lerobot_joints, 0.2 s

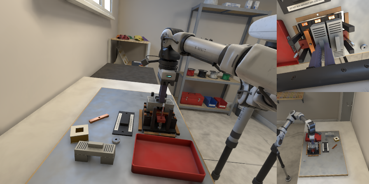R joints -68 107 70 122 65 97 -59, 613 18 137, 0 0 -100, 1 -100 0, 9. Torso joints 556. Base. Camera 706 539 364, 0 -93 -38, -99 -5 10
{"j1.pos": -68.1, "j2.pos": 107.2, "j3.pos": 70.4, "j4.pos": 122.0, "j5.pos": 65.2, "j6.pos": 96.7, "j7.pos": -59.1, "grip.pos": 8, "t1.pos": 556.1, "forward.pos": 0.0, "left.pos": 0.0, "turn_left.pos": 0.0}

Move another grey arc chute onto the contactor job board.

{"j1.pos": -67.6, "j2.pos": 108.5, "j3.pos": 67.2, "j4.pos": 119.5, "j5.pos": 62.6, "j6.pos": 99.5, "j7.pos": -58.7, "grip.pos": 0, "t1.pos": 556.7, "forward.pos": 0.0, "left.pos": 0.0, "turn_left.pos": 0.0}
